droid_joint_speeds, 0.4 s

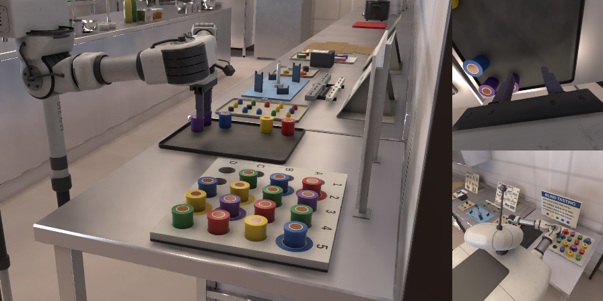R joints 7 98 -85 117 -80 91 -71, 504 341 84, 0 0 -100, 2 -100 0, 56. Torso joints 639. Base. Camera 1018 -999 487, -29 89 -34, 95 32 2

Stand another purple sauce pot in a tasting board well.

[-0.39, 0.02, -0.05, -0.18, 0.00, -0.03, 0.21, 0.50, 0.000, 0.000, 0.000, 0.000]
